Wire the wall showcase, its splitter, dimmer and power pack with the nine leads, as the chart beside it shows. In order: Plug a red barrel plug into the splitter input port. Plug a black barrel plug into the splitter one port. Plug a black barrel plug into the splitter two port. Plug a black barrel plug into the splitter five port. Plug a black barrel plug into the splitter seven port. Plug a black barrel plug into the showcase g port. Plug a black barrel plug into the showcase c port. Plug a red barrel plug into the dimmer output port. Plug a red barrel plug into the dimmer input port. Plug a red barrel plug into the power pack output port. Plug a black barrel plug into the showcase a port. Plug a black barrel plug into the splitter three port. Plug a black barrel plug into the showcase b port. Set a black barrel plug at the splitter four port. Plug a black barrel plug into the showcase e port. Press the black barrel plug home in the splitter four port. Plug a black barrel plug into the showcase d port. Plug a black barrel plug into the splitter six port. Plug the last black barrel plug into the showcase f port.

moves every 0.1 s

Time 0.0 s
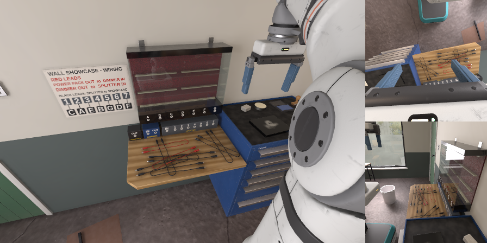C537 R557550356500600501401500488110e532519270

hold
B504500500
B513500500
B525500500
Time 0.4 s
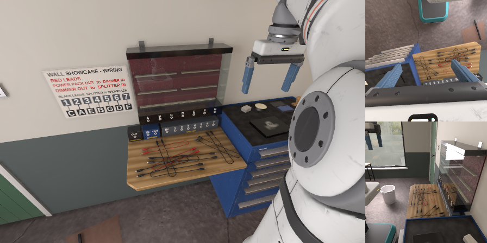C536 R557550356500600501401500488110e532519270

B534500500
B540500500
B541500500
B537500499
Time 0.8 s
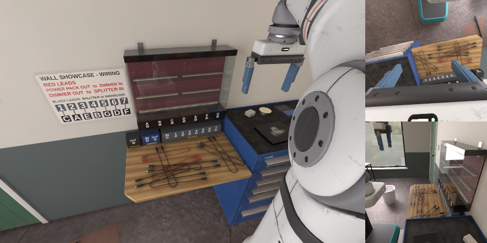C537 R557550356500600501401500488110e532519268

B528500499
B516500499
hold
hold
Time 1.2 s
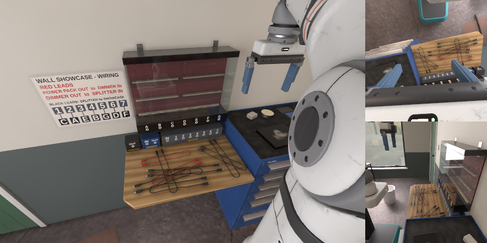C537 R557550356500600501401500488110e532519270

hold
hold
hold
hold
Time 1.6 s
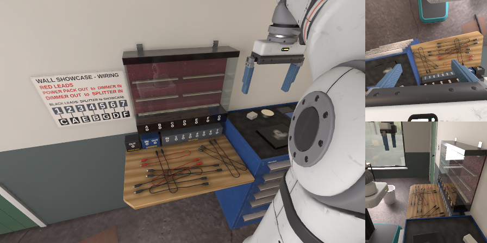C537 R557550356500600501401500488110e532519270

B500500500
R500503500
R500507500e500507500
R500512500e500514501
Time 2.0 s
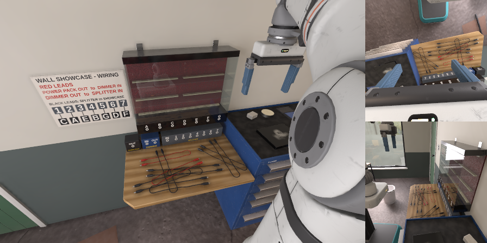C536 R557551356500600501401500488110e532518270

R500517500e500519501
R500521500e500520500
R500524500e500522499
R500526500e500523499
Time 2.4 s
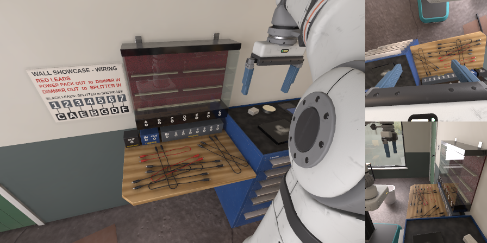C537 R557551356500600501401500488110e532519270

R500526500e500523499
R500525500e500523499
R500523500e500523500
R500522500e500523500
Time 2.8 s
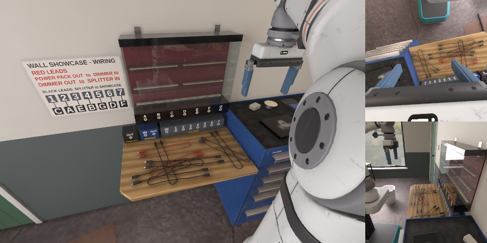C537 R557552356500600501401500488110e532518270

R500522500e500523500
R500523500e500523500
R500522500e500523500
R500522500e500523500
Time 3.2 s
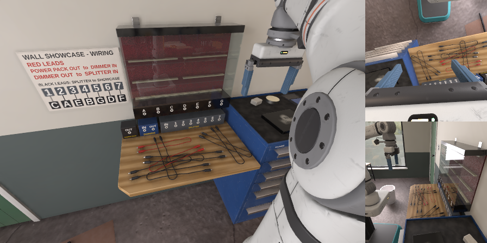C537 R557552356500600501401500488110e532518270

R500521500e500523500
R500523500e500523500
R500523500e500523500
R500523500e500523500
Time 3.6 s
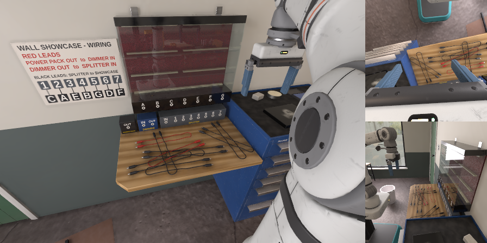C537 R557552356500600501401500488110e532518270

R500522500e500523500
R500522500e500523500
R500522500e500523500
R500523500e500523500
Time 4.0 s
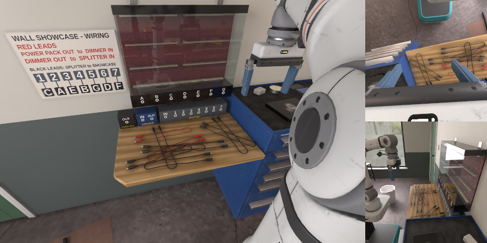C537 R557552356500600501401500488110e532518270

R500524500e500523500
R500523500e500523500
R500521500e500523500
R500522500e500523500
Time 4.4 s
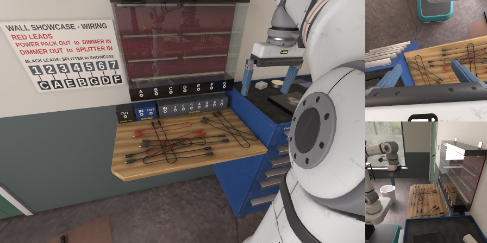C537 R557552356500600501401500488110e532518270

R500523500e500523500
R500521500e500523500
R500517500e500523501
R500512500e500518501
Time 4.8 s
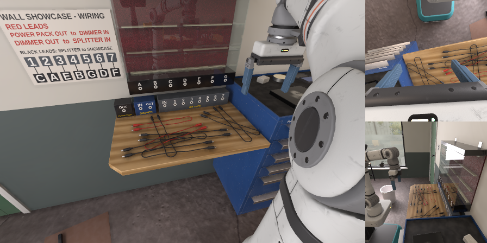C537 R557551356500600501401500488110e532519270

R500508500e500510501
hold
hold
hold
hold
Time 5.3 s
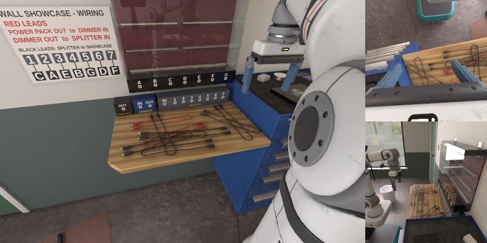C537 R557550356500600501401500488110e532519270

R498504503501502500460
R494508507502505500460
R488515514504509500460
R484523521507513500460
